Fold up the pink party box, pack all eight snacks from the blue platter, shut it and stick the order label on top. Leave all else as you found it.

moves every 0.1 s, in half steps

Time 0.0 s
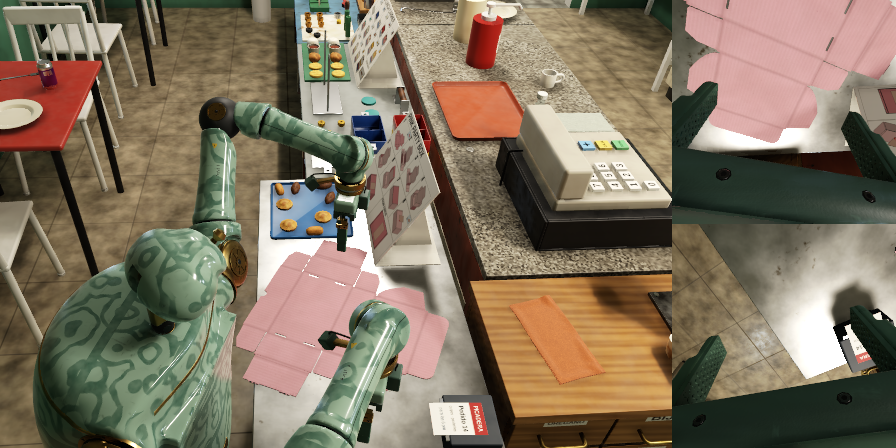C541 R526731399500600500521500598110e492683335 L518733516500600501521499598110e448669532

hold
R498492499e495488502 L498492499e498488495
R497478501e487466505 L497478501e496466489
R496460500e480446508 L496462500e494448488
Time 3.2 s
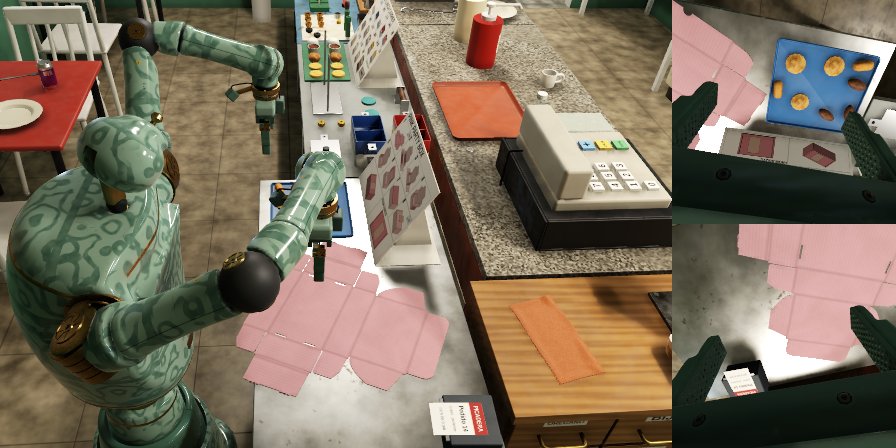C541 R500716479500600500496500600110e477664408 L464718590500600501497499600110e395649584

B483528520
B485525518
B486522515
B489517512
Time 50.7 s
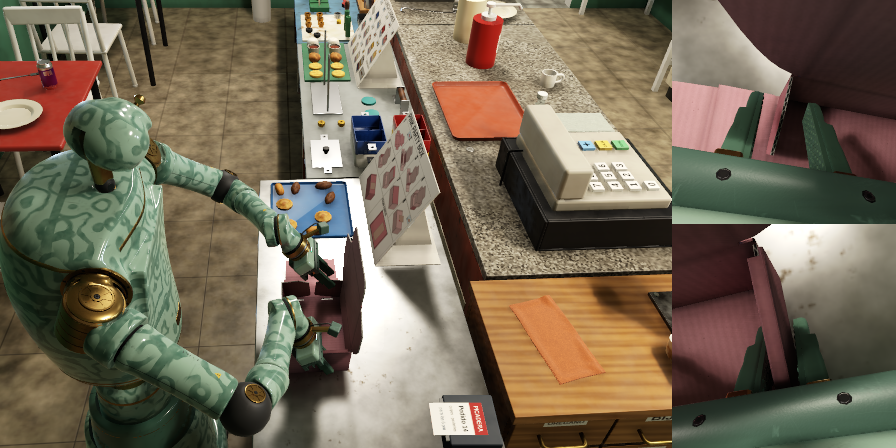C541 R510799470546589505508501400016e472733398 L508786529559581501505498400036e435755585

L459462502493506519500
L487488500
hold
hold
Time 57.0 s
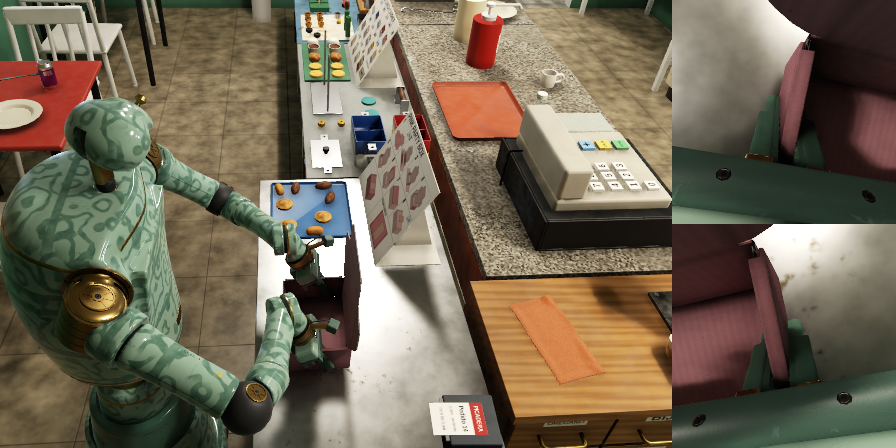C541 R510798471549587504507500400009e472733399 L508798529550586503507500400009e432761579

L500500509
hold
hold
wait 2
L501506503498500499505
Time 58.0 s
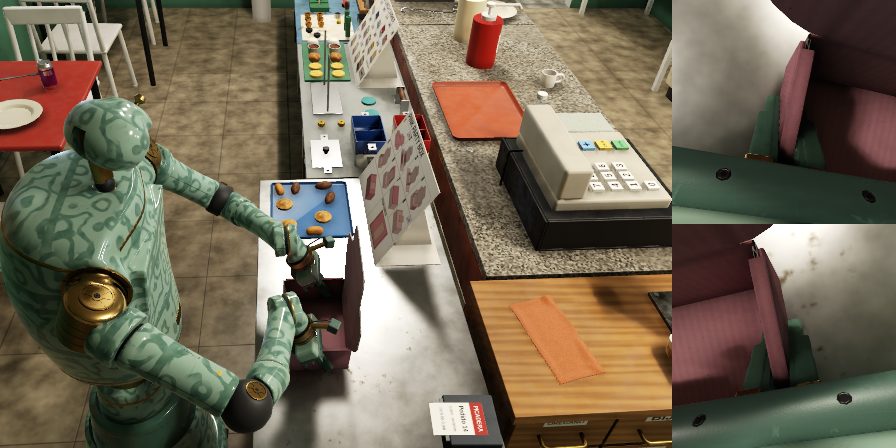C541 R510798471547588503506500400009e472733400 L508800529550587503506500400010e432761579

L497530501501500498509
L497530501501498498490
L502524501502498492509
L502522501500498491490
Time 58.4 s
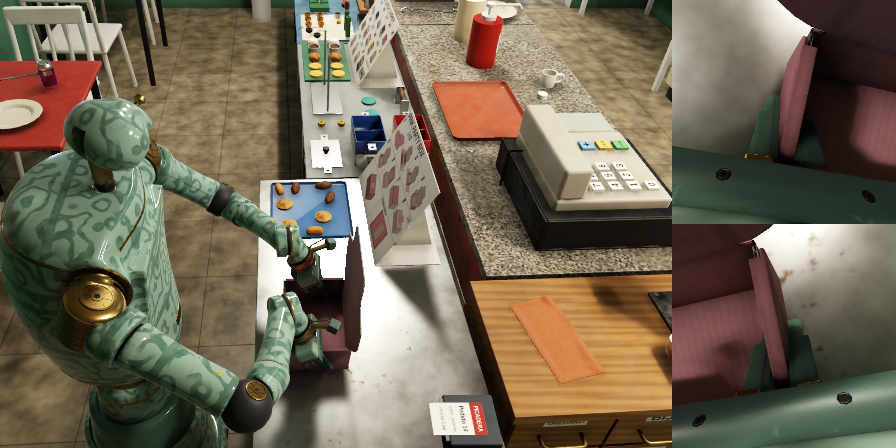C541 R510798471547588503506500400009e472733399 L508801529546589503506500400010e433761578

L502516501500498491516
L497490501500500491500
L493456501499500493500
L484430501495500496500
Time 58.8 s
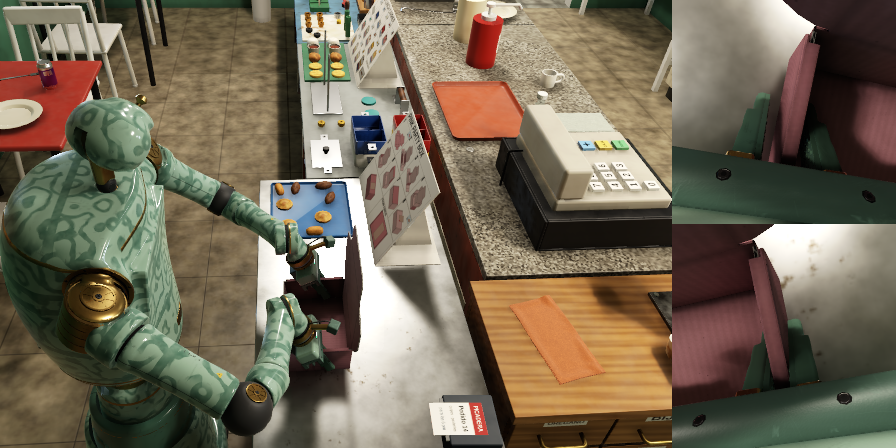C541 R511798471549587504507500400009e472734398 L507799529547588503506500400026e433761579

L473422500495502502500e501488512
L471422501494504504500
L473428500495504506500
L482456500497502505505
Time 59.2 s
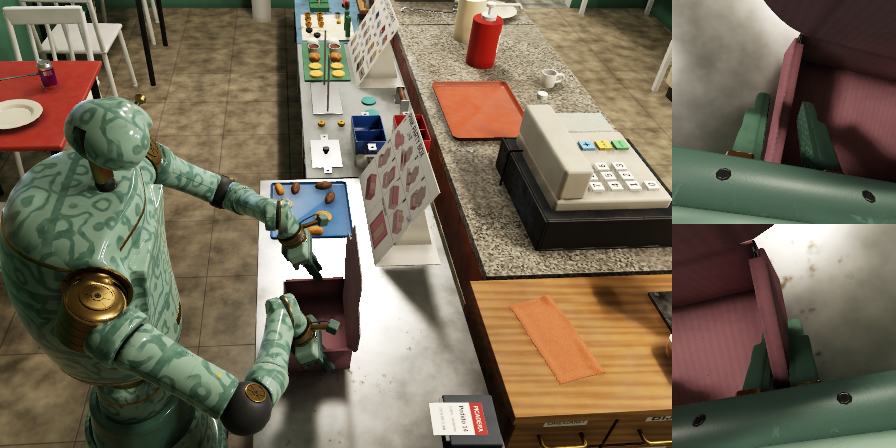C541 R511798470550587504507500400009e472733398 L502783529545589499505496400026e434757582

hold
L498498499500500500497
hold
hold
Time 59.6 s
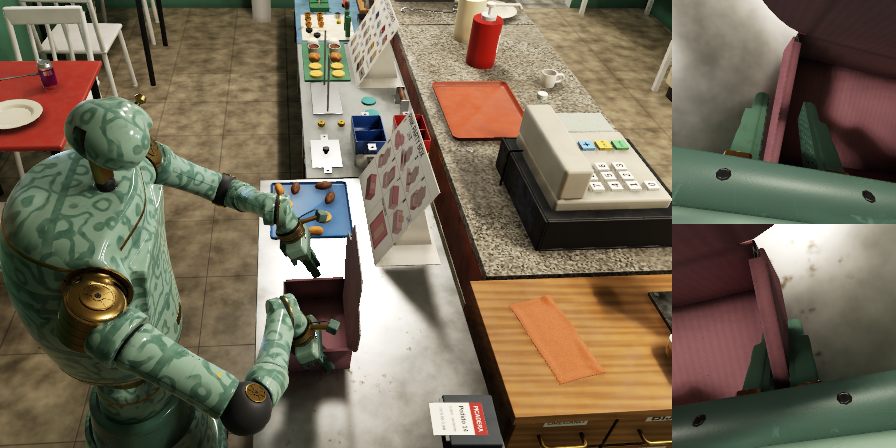C541 R511798470550587504507500400009e472733398 L500779529544590498504496400028e435757582

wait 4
L496496500
hold
hold
L498500499
hold
hold
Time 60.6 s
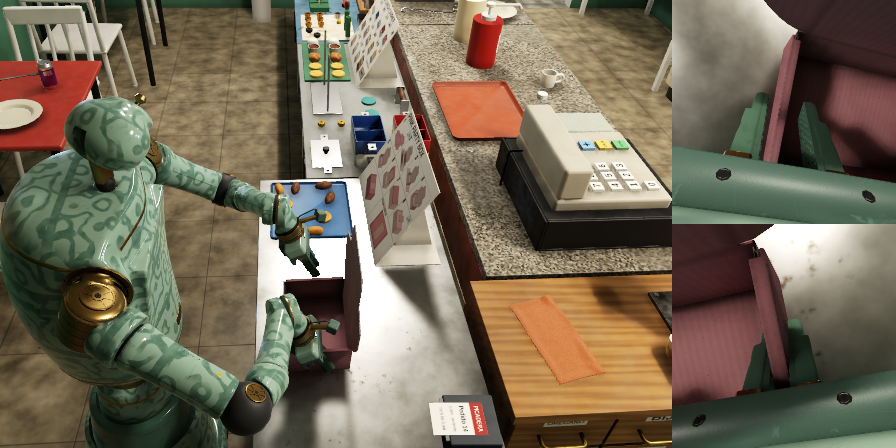C541 R511798470550587504507500400009e472733398 L500779529544590498504496400028e435756583

B501506500
B502518500
B502531500
B503542500
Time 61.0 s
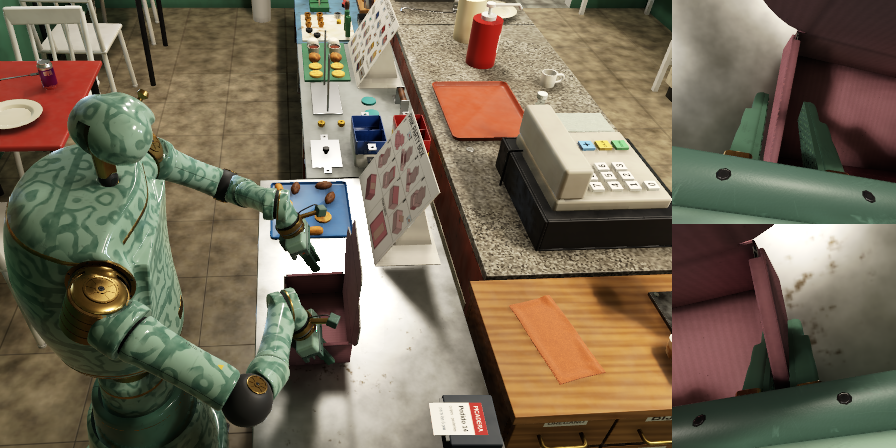C541 R511798475550587504507501400009e471733406 L500779533544590498504496400028e435757590

B504547500
B504546499
B504541499
B503529500
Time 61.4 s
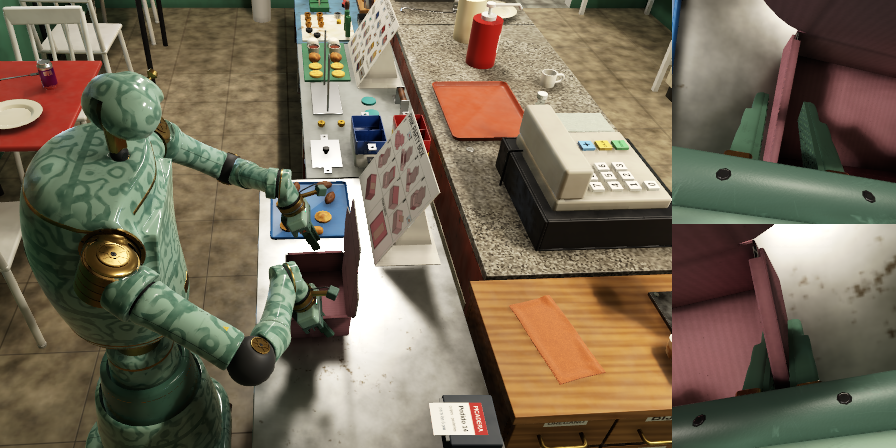C541 R510798498550587504507500400009e471733425 L500779556544590498504495400028e435756609

B502516500
hold
hold
hold
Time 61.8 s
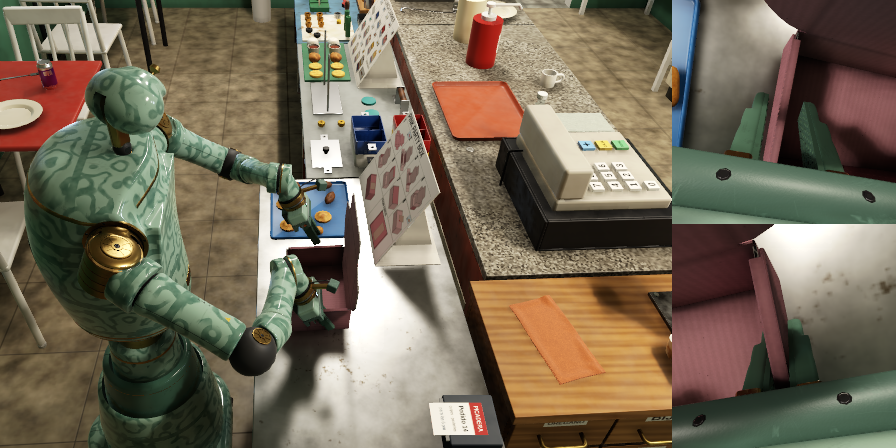C541 R511798501550587504506501400009e471733429 L500779559544590498504496400028e435757613

hold
hold
hold
R500498500500500500519 L494494544500500504500
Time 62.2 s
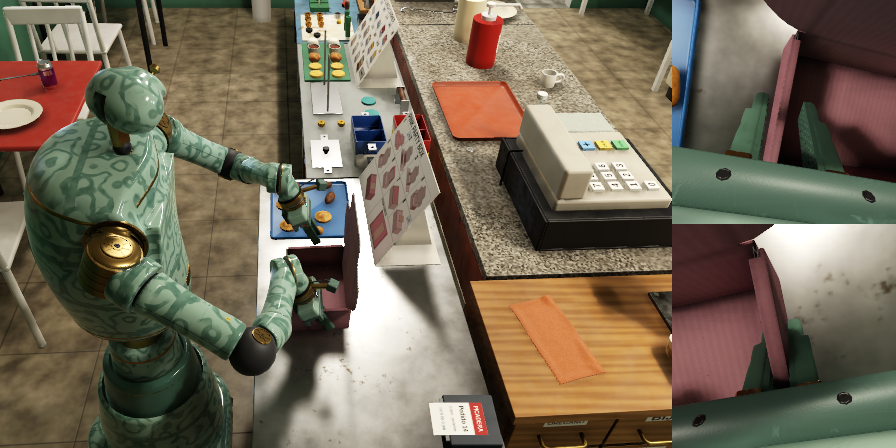C541 R511798501550587504507500400009e471733429 L500779559544590498504496400028e435756613

R498492499 L489492588500498509506
R485458499503500504500 L479494603499498515500
R469424496505500509500 L468500598501496521519e463466562
R467416486508506515500 L451506587503494530500e467462555
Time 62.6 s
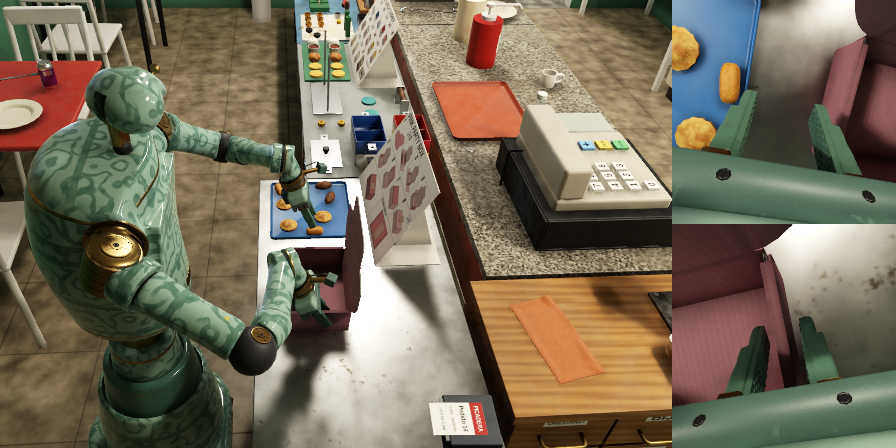C541 R508792501548588505507502400028e472729426 L496778577536593498506496400047e427750627

R472422475511514519500 L433512583501494538517e469454554
R482436463516526523500 L425516582501494545500e470450552
R492448452520538527500 L424516574501492545500e473454542
R497452445520544532500 L451508545501494529500e483470525
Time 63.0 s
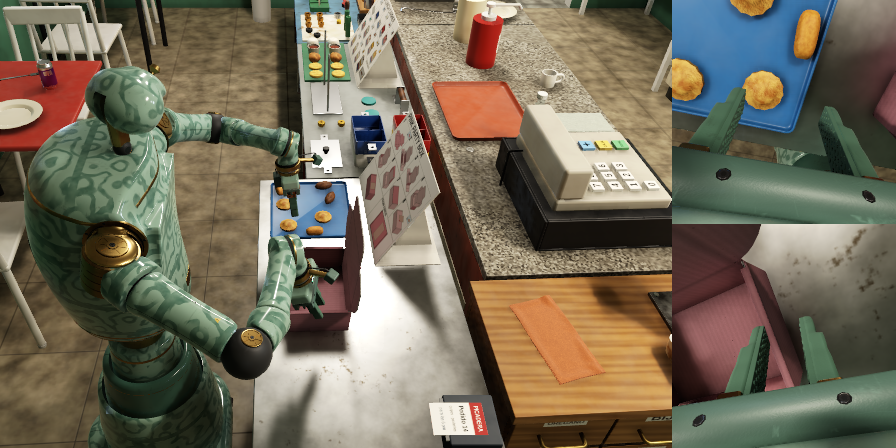C541 R504775493533594509487514402028e470720417 L480781596505600499512499401066e420740638

R499454442522546533500 L481502515
R502456445522546533500
R506456452520548532500
R512456461520548532500
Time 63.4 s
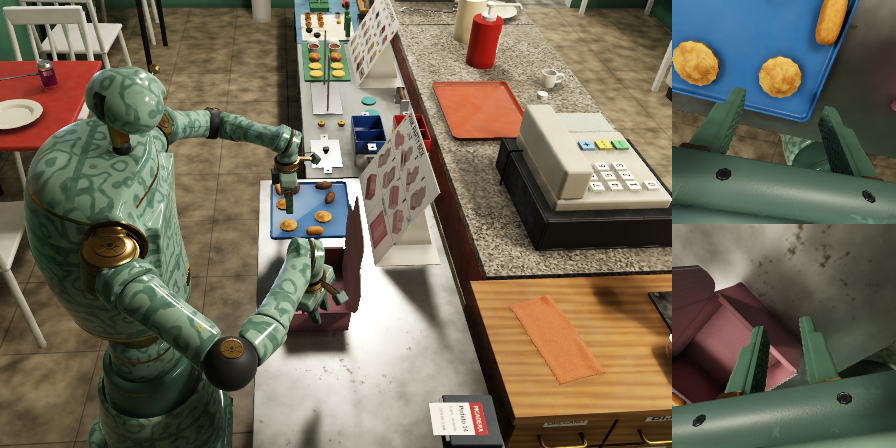C541 R504767482516598515456521413028e465712407 L478781598501600500514500401066e419738639

R519458469522548533503
R527458477522546533500
R532460484520546532500
R541460493521546530500
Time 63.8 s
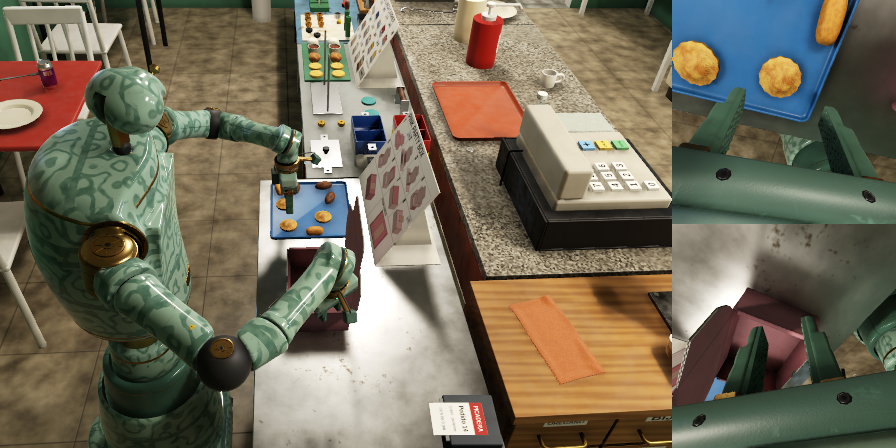C541 R509758476500596528424518438031e464708405 L478781598501600500514500401066e419738639

R546462502521546530500
R550464506521546530500
R554464508521546530504
R554462508521546530500
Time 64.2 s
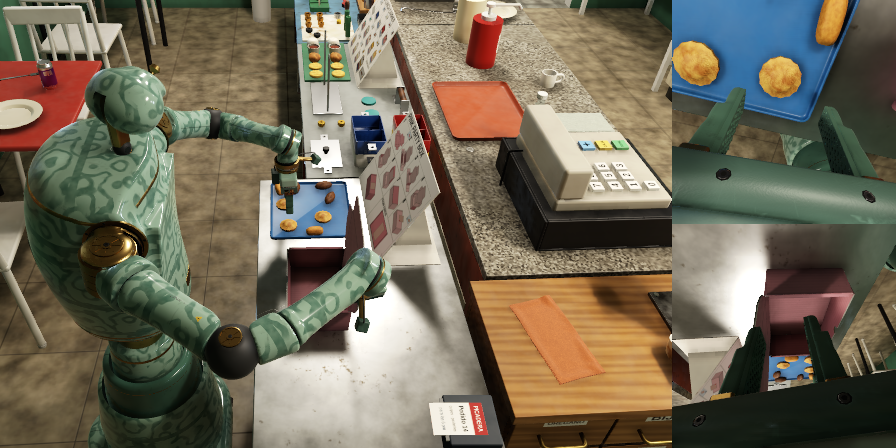C541 R521748477489588547403501474035e468706409 L478781598500600500513500401066e419739639

R550464506518542527500
R531478504512526517500
R510494503505510504500
hold
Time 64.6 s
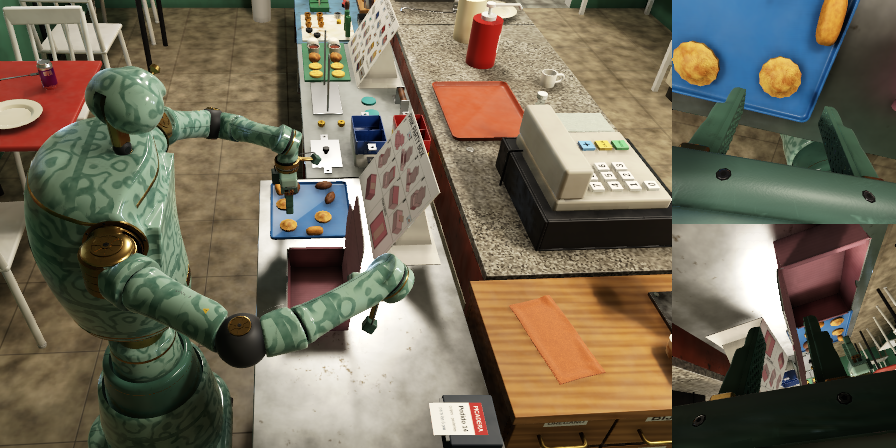C541 R528744479488581557401489494035e470705413 L478781598500600500513500401066e419739639

hold
L496540503
L496576505502500501503
L496580505
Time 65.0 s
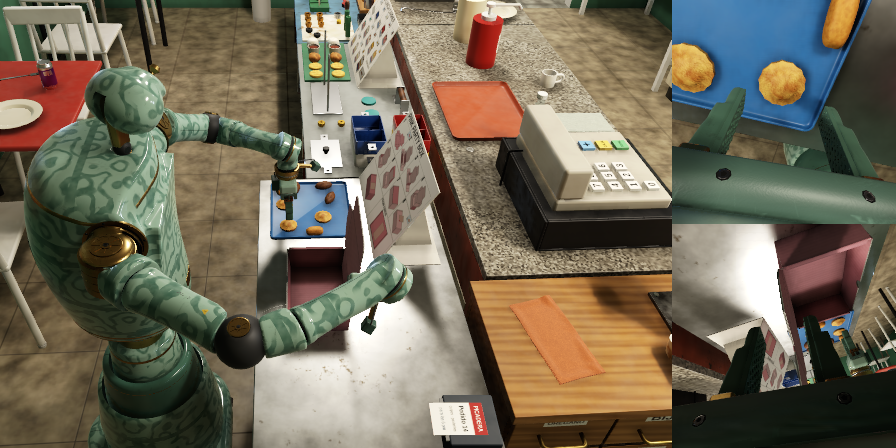C541 R528744478488581557401490494035e470705413 L477787599500600500514500401066e417743638

L499566502500500500496
L500558500
L498548499
R500498500 L497526501
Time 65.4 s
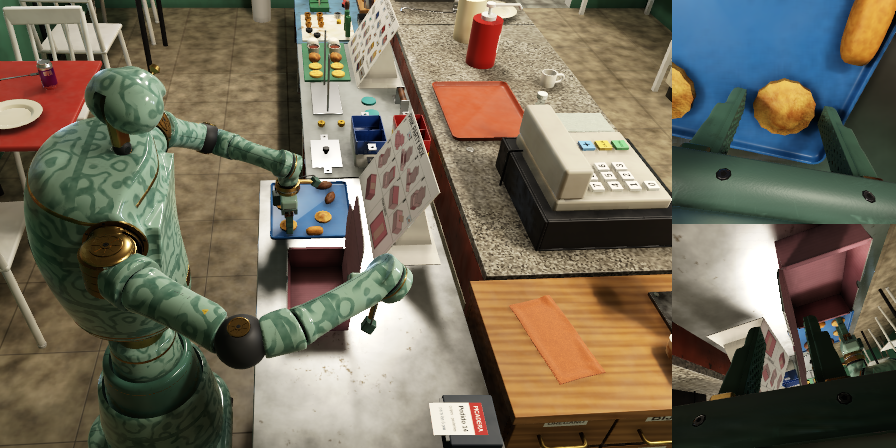C541 R528744478488582557401490494035e470705413 L477803599499600500513500401065e414749634

L498508499
hold
hold
L500502500
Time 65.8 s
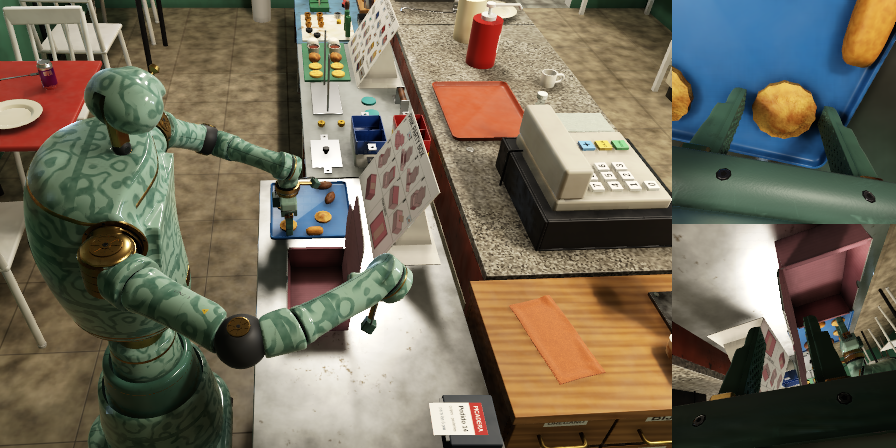C541 R528744478488582557401490494035e470705413 L477803599500600501513501401065e414749634

L500498500498500499497
hold
L498498499498500499497
hold
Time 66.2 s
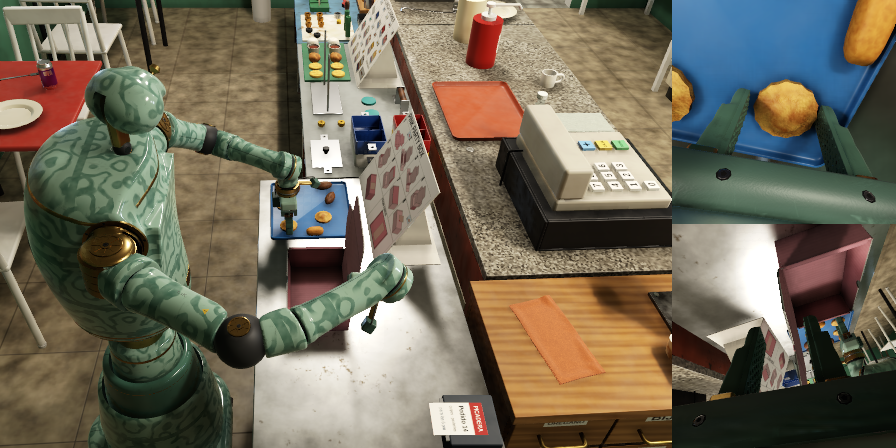C541 R528744479488582557401490494035e470705413 L477803599500600500513500401059e414749634

L500498500500500500497
hold
L500500500500500500497
hold
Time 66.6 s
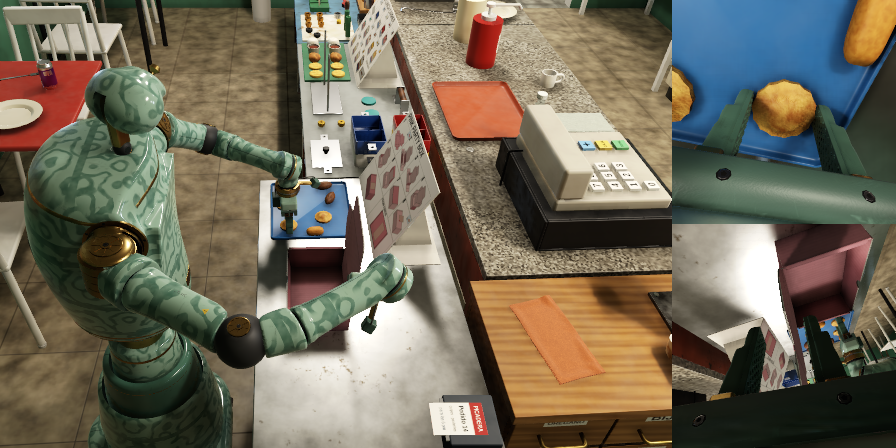C541 R528744478488582557401490494035e470705413 L477803599500600500513500401053e414749634

L498500499500500500497
hold
L499492502
L499452502500500500497
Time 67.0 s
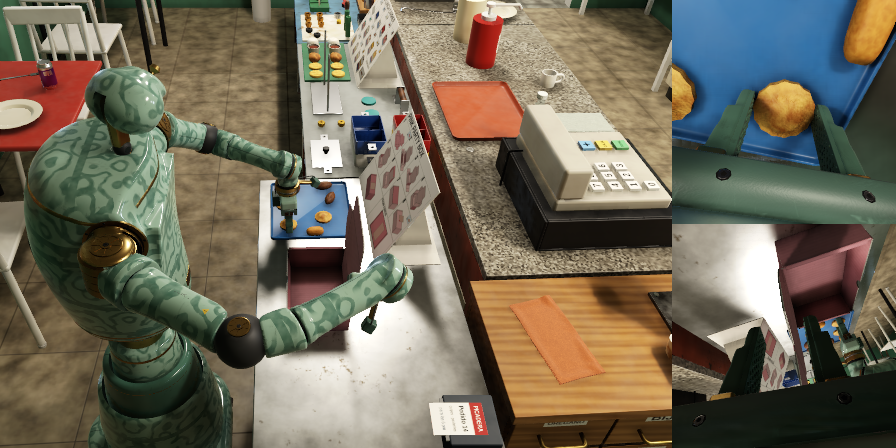C541 R528744479488582557401490494035e470705413 L477801599499600500513500401051e414749634

L498416499e515464520
L497436501
L498476499500500500497
hold
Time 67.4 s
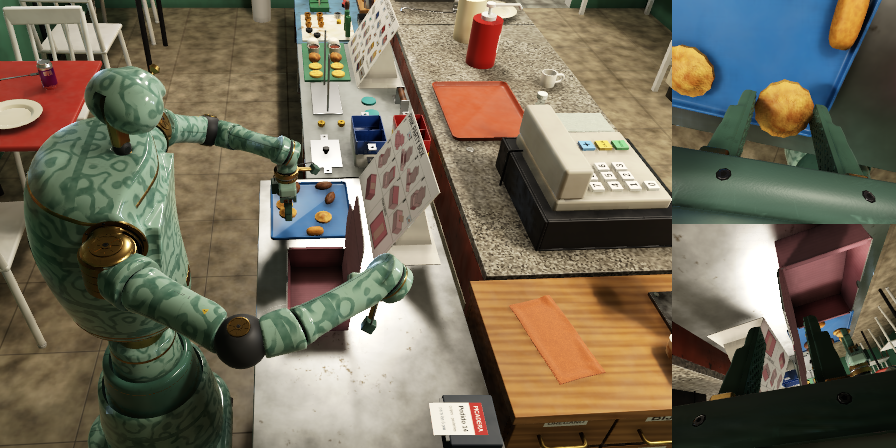C541 R528744478488582557401490494035e470705413 L477790599500600500513500401048e416743637

hold
L508476466499500502497
L516456430
L521452415500498500500
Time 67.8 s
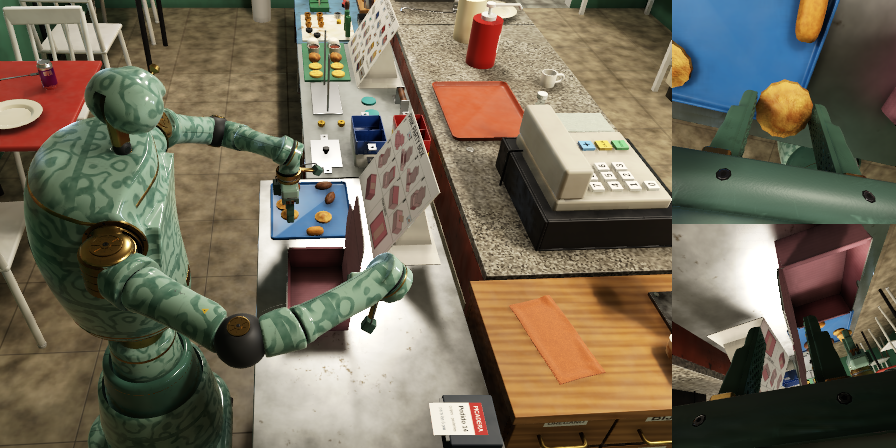C541 R528744479488582557401490494035e470705413 L479786592500600500513500401047e423743635

L526458415
L532466415500498500497
L537474414500496500500
L536484411e567500435
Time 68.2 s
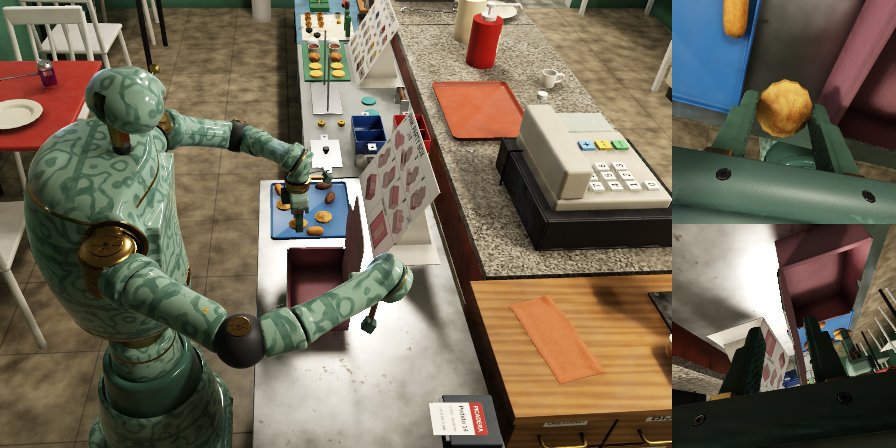C541 R528744479488582557401490494035e470705413 L487778571500600501516501401045e439740625

L529492407500498500500e559506428
L515500405
L507504403498500499497
L503508402
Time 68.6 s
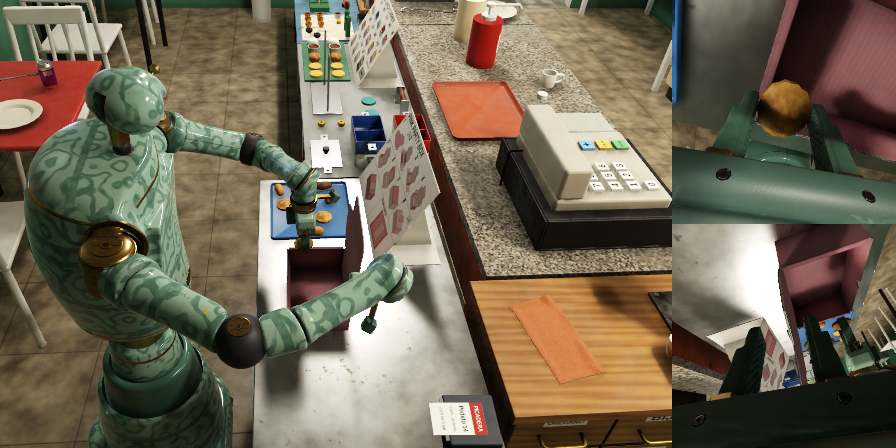C541 R528744479488582557401490494035e470705413 L491779553499600501517501401044e451740610

L503514406
L503532424e511530432
L502550445e491546445
L499572471e474556463
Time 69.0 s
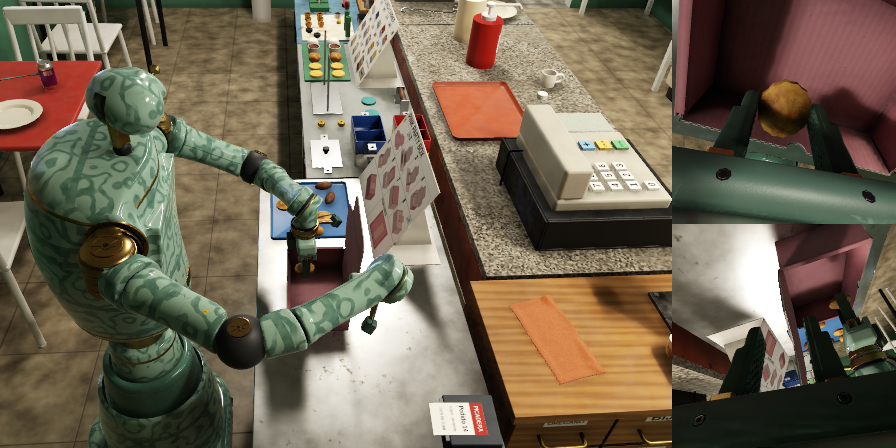C541 R528744478488582557401490494035e470705413 L492787535499600501517501401043e455746595

L500584491e463556475
L500578500e463548484
L499560502
L499534502
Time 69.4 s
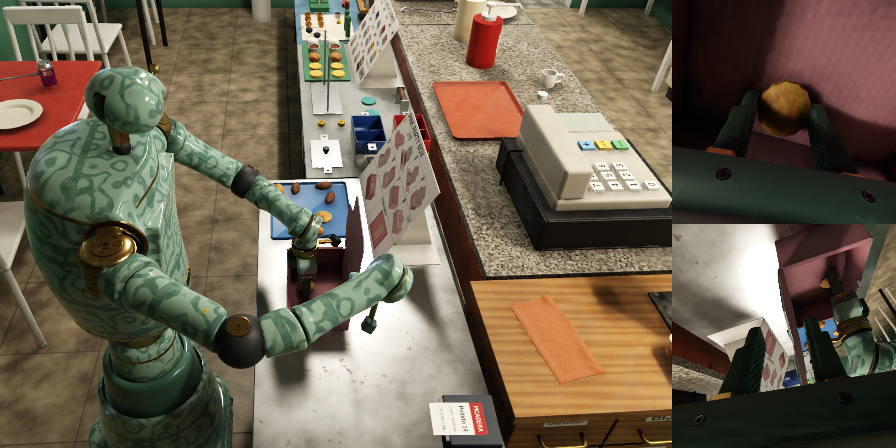C541 R528744478488582557401490494035e470705413 L492802535499600501517501401043e449755591

L499512502
hold
hold
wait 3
L499500502
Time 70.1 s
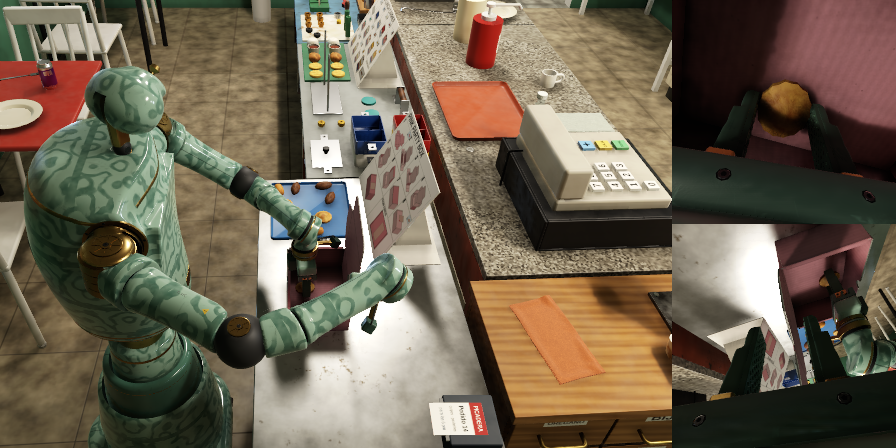C541 R528744478488582557401490494035e470705413 L492803535500600500516500401043e448756591

hold
hold
hold
L498498499500498500513
hold
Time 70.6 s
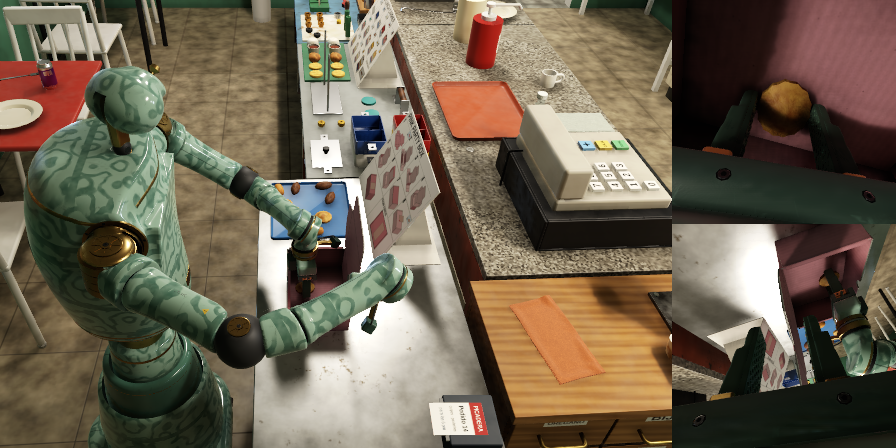C541 R528744478488582557401490494035e470705413 L492803535500600500517500401057e448756591

hold
hold
L499476502
L497436501
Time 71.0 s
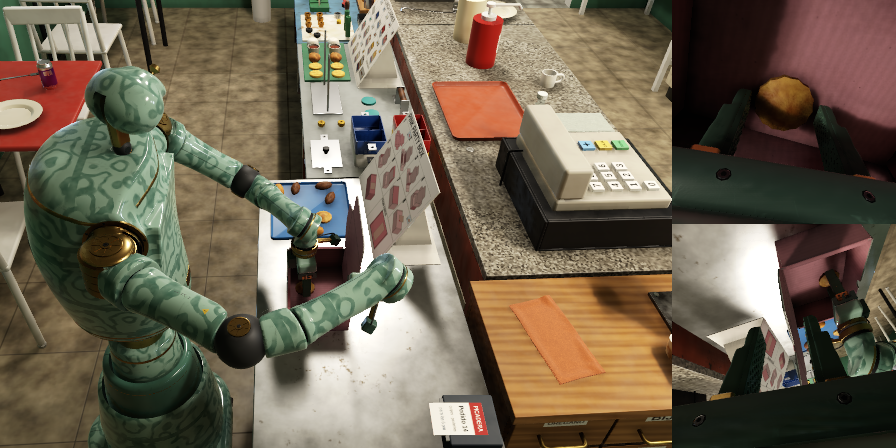C541 R528744478488582557401490494035e470705413 L492799535500600500517500402056e448755591

L497412505
L498410514500502500500
L496426531
L495446551501502498500
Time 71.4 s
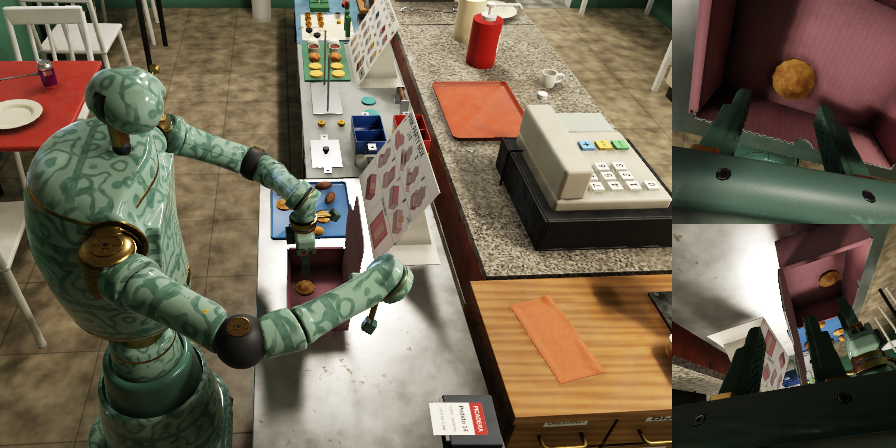C541 R528744478488581557401490494035e470705413 L492781540501600500516500401056e454744598

L497466572501502498500e488480561
L497482589501502498500e471494568
L498492601502504496500e458500573
L501496600500504496500e452504568
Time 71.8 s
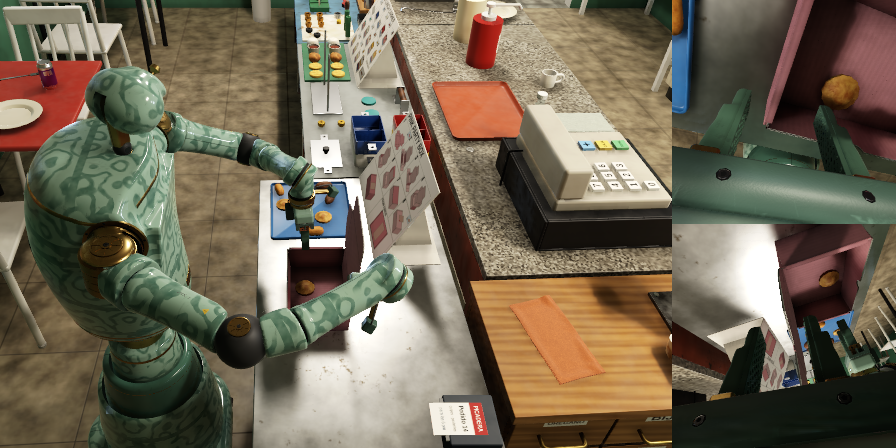C541 R528744479488582557401490494035e470705413 L491778559504600500514500401056e449742612

L504498602501506494500e447508563
L510502600503508490500
L518504600502508487505
L523506600502510486500
